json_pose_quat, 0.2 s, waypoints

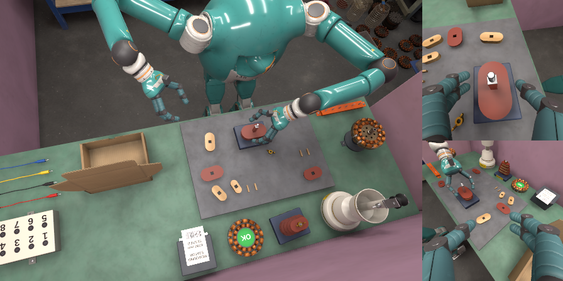R 347 -352 262, 54 54 -65, 76 -64 11, 59, tips 0 -39 145, 12 37 147, -12 38 146. L 410 -67 90, -2 -66 -75, -99 13 -9, 80, tips 0 49 146, 12 -47 147, -12 -48 146. Base. Camera 742 -404 1062, -31 15 -94, 23 97 8
{"right": {"position": [0.347, -0.352, 0.262], "rotation": [0.133, -0.812, -0.406, -0.399], "gripper": 0.059, "thumb": [0.000, -0.039, 0.145], "index": [0.012, 0.037, 0.147], "middle": [-0.012, 0.038, 0.146]}, "left": {"position": [0.410, -0.067, 0.090], "rotation": [0.237, 0.606, -0.713, 0.263], "gripper": 0.080, "thumb": [0.000, 0.049, 0.146], "index": [0.012, -0.047, 0.147], "middle": [-0.012, -0.048, 0.146]}, "base": [0.000, 0.000, 0.000]}

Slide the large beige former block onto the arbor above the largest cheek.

{"right": {"middle": [-0.012, 0.038, 0.147]}, "left": {"position": [0.410, -0.067, 0.092], "index": [0.012, -0.048, 0.147], "middle": [-0.012, -0.047, 0.147]}}
